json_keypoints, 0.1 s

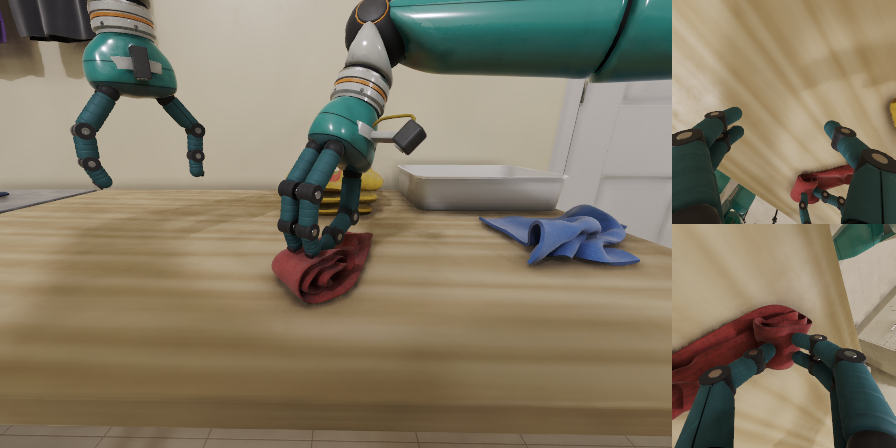R 463 21 821, -36 29 -89, -73 50 46, 18, tips 0 -18 145, 12 17 147, -12 17 147. L 561 237 883, 0 -1 -100, 72 -69 1, 91, tips 0 54 146, 12 -54 147, -12 -54 147. Base. Head 0 17. Camera 185 0 926, 96 0 -30, 0 -100 0
{"right": {"points": [506.4, -13.2, 927.6, 477.1, 11.6, 812.3, 449.5, 30.6, 829.6], "thumb": [0.0, -18.3, 145.2], "index": [11.5, 16.5, 146.7], "middle": [-11.5, 16.6, 146.7]}, "left": {"points": [561.1, 237.8, 1003.1, 601.4, 198.0, 883.7, 521.5, 275.0, 882.6], "thumb": [0.0, 54.3, 145.9], "index": [11.5, -53.7, 146.9], "middle": [-11.5, -53.7, 147.0]}, "base": [0.0, 0.0, 0.000], "head": [0.000, 0.300]}

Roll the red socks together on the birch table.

{"right": {"points": [515.6, -20.7, 922.3, 477.5, 11.2, 811.1, 449.2, 30.3, 833.9], "thumb": [0.0, -19.6, 145.2], "index": [11.5, 19.0, 146.7], "middle": [-11.5, 18.7, 146.6]}, "left": {"points": [561.1, 237.7, 1003.1, 601.6, 197.8, 883.6, 521.3, 275.2, 882.6], "thumb": [0.0, 54.6, 145.9], "index": [11.5, -53.7, 146.8]}, "base": [0.1, 0.0, 0.000]}
